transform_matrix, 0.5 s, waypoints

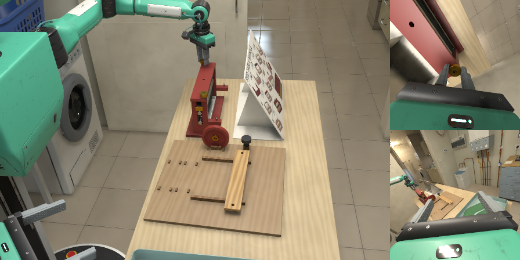R 430 -426 446, 69 71 -16, 70 -70 -11, 110. L 498 673 196, 0 0 -100, -71 70 0, 28. Base. Camera 737 -846 984, -15 79 -60, 99 14 -7
right matrix: 0.195 0.701 0.686 0.430 0.037 -0.705 0.709 -0.426 0.980 -0.113 -0.163 0.446; gripper: 0.110
left matrix: -0.700 -0.714 -0.001 0.498 -0.714 0.700 -0.001 0.673 0.002 0.000 -1.000 0.196; gripper: 0.028
base: 0.000 0.000 0.000

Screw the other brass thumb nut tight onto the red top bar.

right matrix: 0.196 0.701 0.686 0.429 0.036 -0.704 0.709 -0.426 0.980 -0.114 -0.163 0.446
left matrix: -0.935 -0.354 0.001 0.498 -0.354 0.935 0.000 0.673 -0.001 -0.001 -1.000 0.196; gripper: 0.043
base: 0.000 -0.001 -0.001
